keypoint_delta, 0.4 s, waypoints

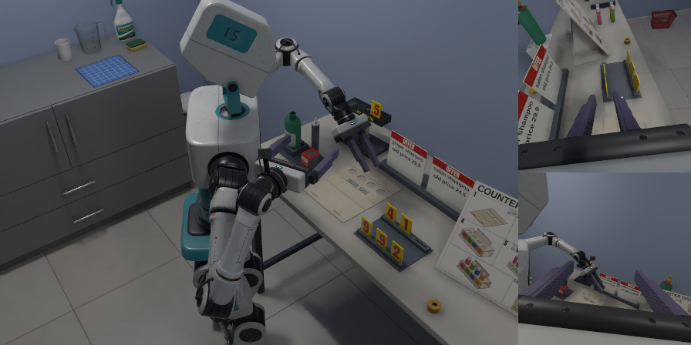R 97 843 1140, 55 7 84, 84 -4 -54, 128. L 325 1145 1432, 43 66 -61, -82 1 -57, 36. Base. Camera 1323, -3 63 78, 100 4 0

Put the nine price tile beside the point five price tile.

R500500500 L471562353496504501496504500 B500500500
